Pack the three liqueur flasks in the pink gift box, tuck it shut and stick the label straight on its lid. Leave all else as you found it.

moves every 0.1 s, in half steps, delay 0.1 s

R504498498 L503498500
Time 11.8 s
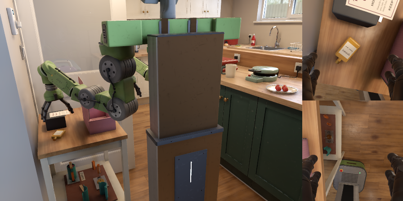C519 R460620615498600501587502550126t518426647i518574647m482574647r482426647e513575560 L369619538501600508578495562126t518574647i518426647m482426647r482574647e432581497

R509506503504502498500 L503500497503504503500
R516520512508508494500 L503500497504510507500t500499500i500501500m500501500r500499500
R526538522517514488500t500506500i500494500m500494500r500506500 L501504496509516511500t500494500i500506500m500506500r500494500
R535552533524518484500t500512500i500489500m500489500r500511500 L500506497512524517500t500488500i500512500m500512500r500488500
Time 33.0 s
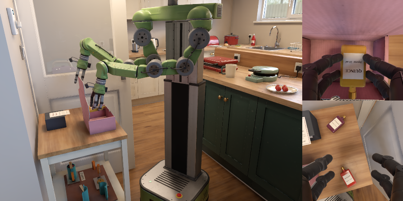C519 R373594631466594501478491597074t518455647i518545647m482545647r482455647e461574630 L410627579472595487457500590035t519525645i518475645m482470646r482533647e504567577

L503566500
L502558501t500495499i500510497m500512498r500485497
L503548500t500498499i500503499m500504499r500495499
L504536501t500501500i500499500m500499500r500501500
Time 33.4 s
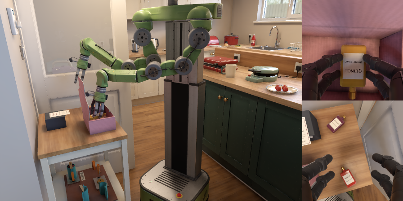C519 R373594631466594501478491597074t518455647i518545647m482545647r482455647e461574630 L410640579473595486457500590035t519525645i518475645m482470647r482533647e503570577

L503524500t500502500m500499500r500501500
L503514500t500503500i500498500m500498500r500502500
L503506500t500503500i500497500m500498500r500502500
Lt500508501i500491501m500494500r500506500
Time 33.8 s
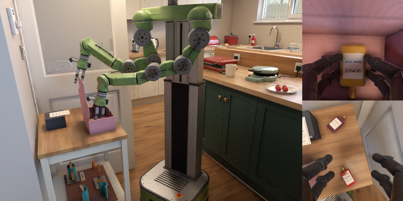C519 R373594631466594501478491597074t518455647i518545647m482545647r482455647e461574630 L410645579472595486457500590037t519527645i518474645m482468647r482535647e503571577

Lt500513502i500486502m500494500r500507500
Lt500514502i500485502r500504500
Lt500510501i500493501r500501500
Lt500502500i500499500r500499500
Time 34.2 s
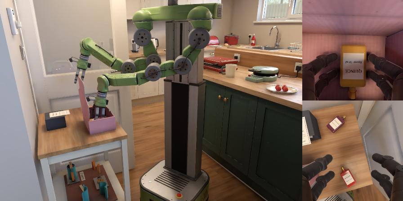C519 R373594631466594501478491597074t518455647i518545647m482545647r482455647e461574630 L410646579472595487457500590064t519540647i518460647m482462647r482540647e503572577

L503490500t500498500
L503480500
L503464503
R503498500 L506454502
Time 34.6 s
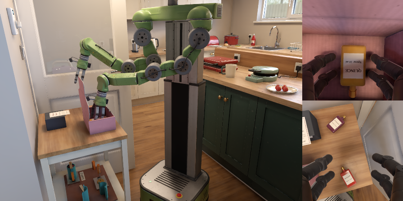C519 R373594631466594501478491597074t518455647i518545647m482545647r482455647e461574630 L410643579472595486457500590063t519540647i518461647m482462647r482539647e503571577

R500502497500502503500 L512434502
R492506494499506507500 L518420500t500498500i500502500m500502500r500498500
R480516486497514513500 L533406489t500492500i500508500m500508500r500492500
R467528477495522519500 L553404471497502497500t500488500i500512500m500512500r500488500
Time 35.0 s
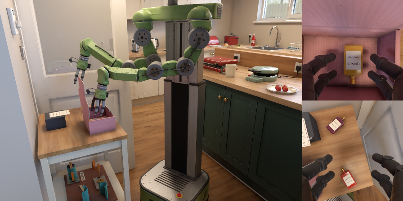C519 R371595630463593501482491598074t518455647i518545647m482545647r482455647e462576629 L412629579472595487457500590061t519539647i518462647m482462647r482538647e508568576

R456534471492526522500 L570422444495504496500t500488500i500512500m500512500r500488500
R452538467491528524500 L578446422497506495500t500488500i500512500m500512500r500488500
R447542466488532521500 L580466408495508493500t500498499i500503499m500503499r500497499
R442542464487534518500 L578474401492508494500t500493498i500511497m500511497r500489497
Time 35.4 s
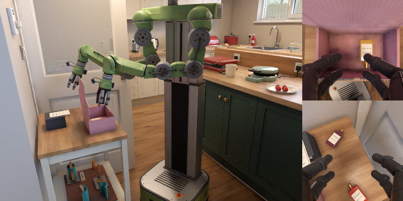C519 R361603624451587504502496600074t518455647i518545647m482545647r482455647e461582627 L426614566472595486460502592033t519524647i518475647m482476647r482525647e521570570

R438544461487534510500 L573480397492510494500t500496500i500503500m500503500r500496500
R437546463486534501500 L572482393492510494500t500497501i500503501m500503501
R437546463488534493500 L569482390491510492500t500500501i500498501m500498501r500502501
R439544464489532485500 L567480389491510492500t500494498i500510497m500510497r500491497
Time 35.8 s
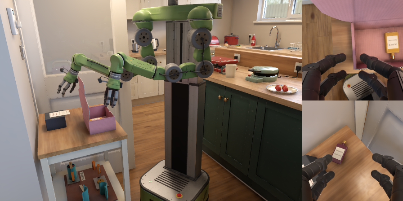C519 R348613616450586509527506596074t518455647i518545647m482545647r482455647e450581623 L442609545474595483467508594025t519521647i518479646m482480646r482520646e533571564

R445538466490530481500 L566480391491512492500t500498500i500501500m500501500r500499500
R448536469492528478500 L564480389491512492500t500496499i500506499m500506499r500494499
R451536472495528475500 L564480389491512492500t500502501i500497502m500496502r500503502
R457538474497524476500 L564480389491512492500
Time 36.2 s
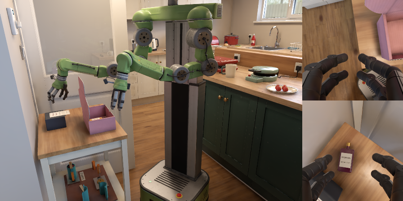C519 R336622609466593513548505588074t518455647i518545647m482545647r482455647e429569617 L455605522476595479476515596018t519517646i518484645m482484645r482516645e539571559

R471538481499518483500 L564484389491512492500
R488538490498510490500 L564480389491510495500
R498526496 L567480389491510495500
R503510500 L569480390490512494500
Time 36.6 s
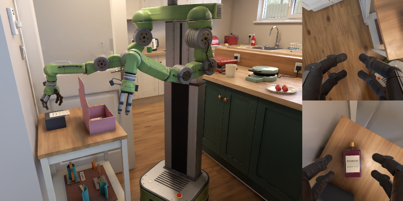C519 R330631606480597515558499581074t518455647i518545647m482545647r482455647e418561614 L468602498478595476485521597021t519519646i518482647m482481647r482518647e541571552

L566482391490512494500
L563484391490512494500
L563484391490512494500
L562484395491512495500
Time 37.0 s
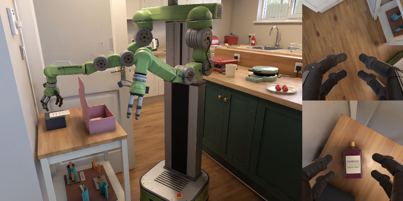C519 R330632606479597515558500582074t518455647i518545647m482545647r482455647e419562614 L481598475480594472495528596021t519519646i518481647m482481647r482519647e542569543

L557486407493510496500
L549488423493508496500
L535490443493504496500
L525492461494504498500
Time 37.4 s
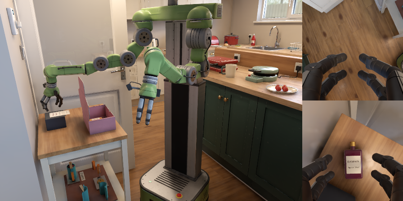C519 R330632606479597515558500582074t518455647i518545647m482545647r482455647e419562614 L492595457481593469503532595021t519519646i518481647m482481647r482519647e543567535

L515496479
hold
hold
hold
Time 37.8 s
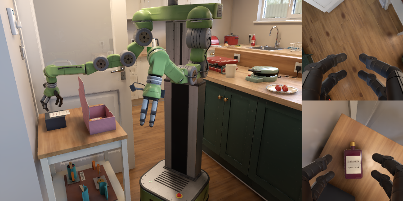C519 R330632606479597515558500582074t518455647i518545647m482545647r482455647e419562614 L494595452481593468505533594021t519519646i518481647m482481647r482519647e543567533

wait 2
R504496501
hold
R504496501 L503500503
hold
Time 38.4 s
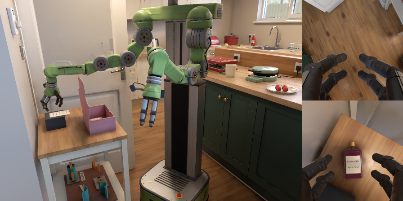C519 R330632606479597515558500582074t518455647i518545647m482545647r482455647e419562614 L494595453481593468504534594021t519519646i518481647m482481647r482519647e543567533

hold
R503504500
R506516500
R506530500
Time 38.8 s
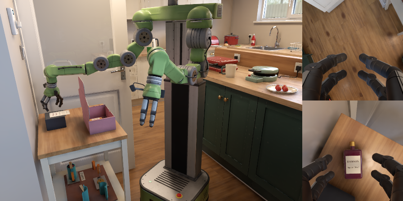C519 R331633606479597515558500582074t518455647i518545647m482545647r482455647e419562614 L494595453481593468504534594021t519519646i518481647m482481647r482519647e543567534

R506538500500498500500
R504536501
R504534501t500502500i500498500m500498500r500502500
R504528501t500508500i500492500m500492500r500508500
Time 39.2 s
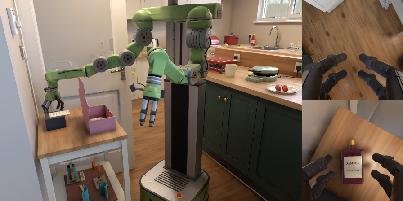C519 R331641606479597515557500582073t518455647i518545647m482545647r482455647e418564614 L494595453481593468504534594021t519519646i518481647m482481647r482519647e543567534

R504524501t500512500i500488500m500488500r500512500
R503516500t500512500i500488500m500488500r500512500
R503512500i500493500m500493500r500507500
Rt500506499i500492499m500492499r500508499
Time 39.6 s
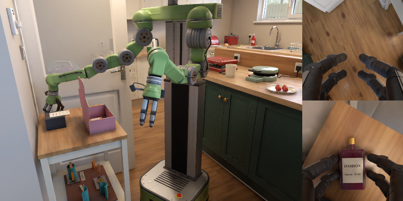C519 R331646606479597515557500582049t518468647i518533647m482533647r482467647e417565613 L494595453481593468504534594021t519519646i518481647m482481647r482519647e543567534

R504500501t500511497i500484496m500483496r500517496
Rt500517495i500475492m500474492r500525492
Rt500517495i500475492m500474492r500526492
Ri500476493
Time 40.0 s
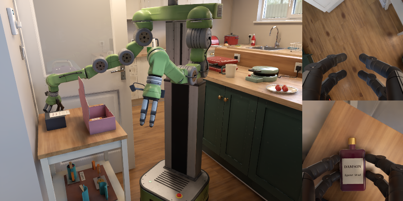C519 R331646606479597515557500582043t518470646i518530646m482531646r482469646e417565613 L494595453481593468504534594021t519519646i518481647m482481647r482519647e543567534

hold
L503498500
R504496501t500510497i500482495m500477493r500524493e497490497 L503490500e497490497
R504480501t500508498i500484496m500479494r500522494e497476497 L502476501e498476499
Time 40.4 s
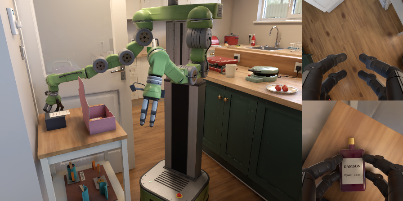C519 R331645606479596515557500582035t519475645i518526645m482531646r482468646e417565613 L494594453481593468504534594021t519519646i518481647m482481647r482519647e543567533

R504460501i500485496m500480494r500521494e498462499 L502458501e497462497
R503442503t500507498i500486496m500481495r500520495e500454500 L503448503e498452496
R504440501t500506498i500487496m500482495r500518495e498450499 L504446501e498450496
R506446500t500505499i500488497m500484496r500517496e497450497 L506450500e498452496
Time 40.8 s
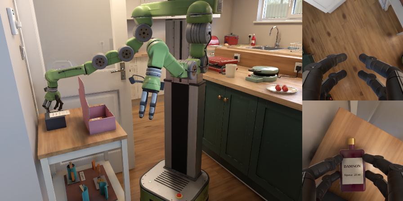C519 R331636606479597515557500582035t519475645i518526645m482531646r482468646e418556614 L494584453481593468504534594021t519519646i518481647m482481647r482519647e543558533

R504450498i500489497e497450497 L504452498e498454496
R503454500m500485496r500517496e497452497 L503456500e498456499
R503460500i500490497r500516496e497454497 L502462501e500458500
R504472501t500504499m500486497e494460498 L503474503e500468500
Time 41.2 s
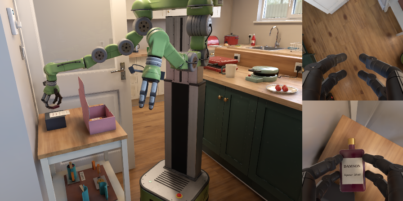C519 R331627606479597515557500582035t519475645i518526645m482531646r482468646e417547614 L494575453481593468504534594021t519519646i518481647m482481647r482519647e543548533

Ri500491498r500515497e497474497
Rt500503499m500487497
hold
hold
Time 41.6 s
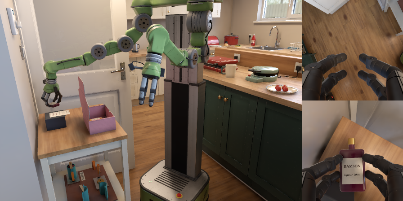C519 R331625606479597515557500582035t519475645i518526645m482531646r482468647e417544613 L494574453481593468504534594021t519519646i518481647m482481647r482519647e543546534

Ri500492498
R506494502
R512494507500496503500
R524492512499488507500
R543492523501480511500e577574523
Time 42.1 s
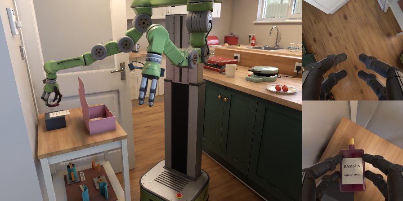C519 R332625607477596514555501583035t519475645i518526645m482531646r482468647e422548615 L494574453481593468504534594021t519519646i518481647m482481647r482519647e543546534

R558488530501474514500
R570486538503468513500
R575482542502464510500
R576484543503460505500
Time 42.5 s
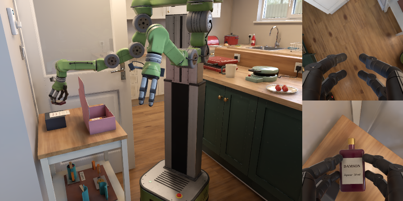C519 R343622613466594509537504593035t519475645i518526645m482531646r482468647e444563622 L494574453481593468504534594021t519519646i518481647m482481647r482519647e543546534

R575484545504460501500
R573484543505460497500
R572484542505462494500
R570486541503464490500
